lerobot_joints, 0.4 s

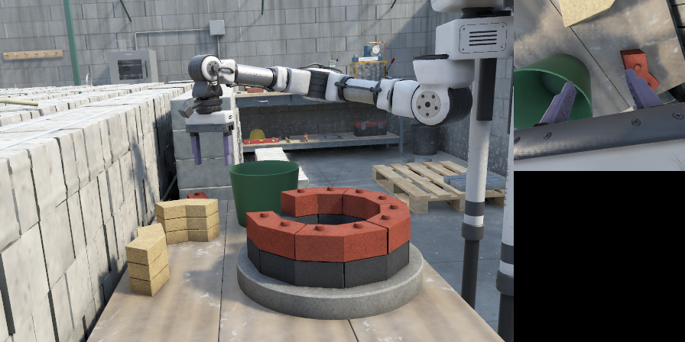R joints 41 96 -81 90 -83 99 -31, 784 39 167, -1 0 -100, 99 -16 -1, 72. Torso joints 607. Base. Camera 455 1151 389, 19 -96 -22, -98 -18 -5
{"j1.pos": 41.4, "j2.pos": 96.0, "j3.pos": -80.8, "j4.pos": 90.5, "j5.pos": -83.4, "j6.pos": 99.3, "j7.pos": -30.7, "grip.pos": 65, "t1.pos": 606.8, "forward.pos": 0.0, "left.pos": 0.0, "turn_left.pos": 0.0}

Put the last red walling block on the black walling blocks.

{"j1.pos": 38.4, "j2.pos": 92.2, "j3.pos": -85.5, "j4.pos": 75.3, "j5.pos": -89.2, "j6.pos": 94.8, "j7.pos": -50.1, "grip.pos": 65, "t1.pos": 606.8, "forward.pos": 0.0, "left.pos": 0.0, "turn_left.pos": 0.0}
